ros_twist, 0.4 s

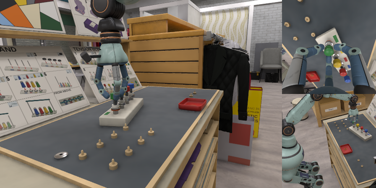R 578 50 102, 0 0 -100, 75 -66 -1, 30, tips 0 -23 147, 20 12 147, -20 11 147. Base. Camera 228 502 221, 48 -85 -21, -87 -49 -4

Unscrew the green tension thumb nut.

twist: {linear: {x: 0.000, y: 0.001, z: 0.000}, angular: {x: 0.00, y: 0.00, z: -1.69}}
gripper: {position: 0.008}
thumb: {thumb_x: 0.000, thumb_y: 0.005, thumb_z: 0.001}
index: {index_x: -0.009, index_y: -0.004, index_z: 0.001}
middle: {middle_x: 0.019, middle_y: -0.008, middle_z: 0.000}
cmd_vel: {linear: {x: 0.000, y: 0.000}, angular: {z: 0.000}}
